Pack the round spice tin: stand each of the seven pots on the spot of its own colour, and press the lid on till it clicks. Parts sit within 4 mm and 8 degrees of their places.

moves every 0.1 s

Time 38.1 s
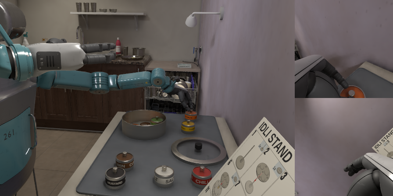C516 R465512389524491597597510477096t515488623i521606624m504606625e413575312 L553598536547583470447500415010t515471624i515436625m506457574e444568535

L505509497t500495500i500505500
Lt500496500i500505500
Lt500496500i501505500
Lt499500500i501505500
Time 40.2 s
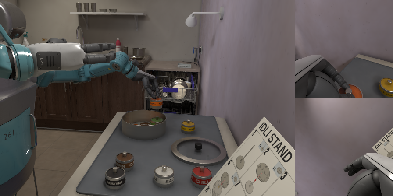C516 R465512389524491597597510477096t515488623i521606624m504606625e413576312 L510578520542583463433501426002t516466624i516442625m507455563e416562560

L450503482500506501500
L454503483499506501500
L462502486499505501500
L471501489499504501500
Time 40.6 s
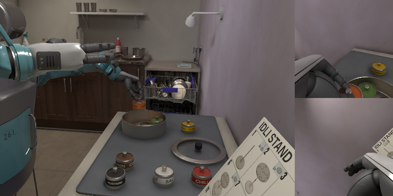C516 R465512389524491597597510477096t515488623i521606624m504606625e413576312 L489579513539583460427501431002t516466624i516442625m507455563e402555566

L481501493
L488501496
L494501498500501501500
hold
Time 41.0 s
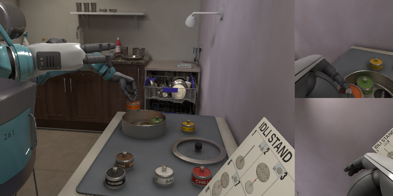C516 R465512389524491597597510477096t515488623i521606624m504606625e413576312 L485579512537583459426500433002t516466624i516442625m507455563e398551567

hold
hold
L501508500
L501518500
